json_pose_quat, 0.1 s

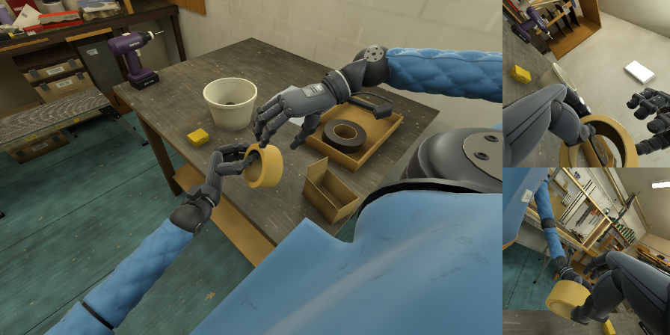R 314 -347 227, 21 36 -91, 42 80 42, 67, tips 16 5 123, 27 88 125, 6 89 125, -16 89 121. L 386 -330 156, -36 -93 10, -93 36 -7, 7, tips 16 -30 123, 24 -53 124, 6 -55 124, -13 -48 121. Camera 96 -57 552, 48 -45 -75, -69 -73 0
{"right": {"position": [0.314, -0.347, 0.227], "rotation": [0.058, 0.235, 0.948, 0.207], "gripper": 0.067, "thumb": [0.016, 0.005, 0.123], "index": [0.027, 0.088, 0.125], "middle": [0.006, 0.089, 0.125], "ring": [-0.016, 0.089, 0.121]}, "left": {"position": [0.386, -0.330, 0.156], "rotation": [0.596, 0.358, -0.568, 0.441], "gripper": 0.007, "thumb": [0.016, -0.030, 0.123], "index": [0.024, -0.053, 0.124], "middle": [0.006, -0.055, 0.124], "ring": [-0.013, -0.048, 0.121]}}

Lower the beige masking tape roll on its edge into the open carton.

{"right": {"position": [0.318, -0.340, 0.208], "rotation": [0.064, 0.212, 0.954, 0.202], "gripper": 0.064, "thumb": [0.016, 0.009, 0.123], "index": [0.027, 0.087, 0.125], "middle": [0.006, 0.086, 0.125], "ring": [-0.016, 0.086, 0.121]}, "left": {"rotation": [0.597, 0.359, -0.568, 0.440], "gripper": 0.000, "thumb": [0.023, -0.064, 0.108], "index": [0.022, -0.034, 0.115], "middle": [0.006, -0.043, 0.119], "ring": [-0.013, -0.044, 0.119]}}
